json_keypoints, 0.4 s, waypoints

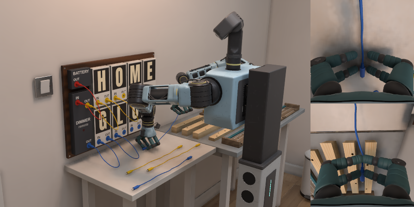R 486 -246 106, 0 0 -100, 100 -1 0, 0, tips 19 -4 107, 19 6 107, -19 10 107, -19 -10 106. L 480 61 -8, 1 0 -100, -100 5 -1, 17, tips 19 16 108, 19 -17 108, -19 -17 108, -19 17 108. Base. Camera -667 1423 741, 61 -75 -27, -78 -63 1
{"right": {"points": [485.7, -245.8, 225.6, 475.8, -246.0, 105.6, 495.8, -246.2, 105.6], "thumb": [18.7, -4.0, 106.5], "index": [18.6, 5.7, 107.0], "middle": [-18.6, 9.9, 106.5], "ring": [-18.6, -9.7, 106.1]}, "left": {"points": [479.4, 61.7, 111.8, 461.7, 62.0, -8.3, 498.5, 60.2, -8.1], "thumb": [18.6, 16.5, 108.3], "index": [18.6, -16.6, 108.4], "middle": [-18.6, -16.5, 108.2], "ring": [-18.6, 16.6, 108.1]}, "base": [0.0, 0.0, 0.000]}

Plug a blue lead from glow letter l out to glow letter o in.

{"right": {"points": [487.2, -245.7, 225.0, 477.1, -246.1, 105.0, 497.1, -246.3, 105.0], "thumb": [18.9, 8.5, 94.3], "index": [18.6, -14.2, 86.5], "middle": [-18.6, -9.3, 88.1], "ring": [-18.6, 9.3, 88.0]}, "left": {"points": [480.6, 61.9, 105.7, 469.0, 62.0, -14.3, 492.9, 60.8, -14.2], "thumb": [18.7, 9.1, 109.0], "index": [18.6, -9.6, 109.1], "middle": [-18.6, -9.5, 108.9], "ring": [-18.6, 9.6, 108.8]}}
